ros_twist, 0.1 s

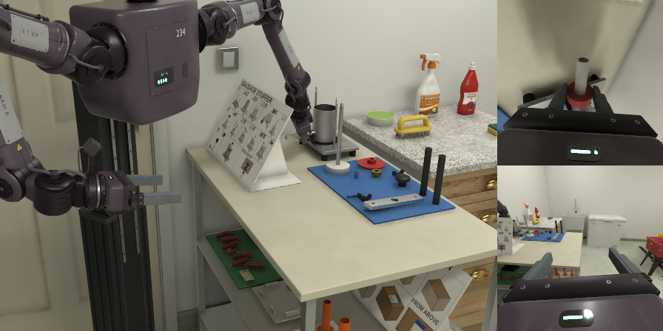R 340 -282 336, 54 83 -14, 84 -53 12, 110. L 88 781 72, -18 56 -81, -70 51 50, 47. Base. Camera 1037 -1069 821, -50 78 -39, 84 54 0

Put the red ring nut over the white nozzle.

right_twist: {linear: {x: 0.000, y: 0.000, z: 0.000}, angular: {x: 0.00, y: 0.00, z: 0.00}}
right_gripper: {position: 0.110}
left_twist: {linear: {x: 0.000, y: 0.000, z: 0.000}, angular: {x: 0.00, y: 0.00, z: 0.00}}
left_gripper: {position: 0.062}
cmd_vel: {linear: {x: 0.000, y: 0.000}, angular: {z: 0.00}}
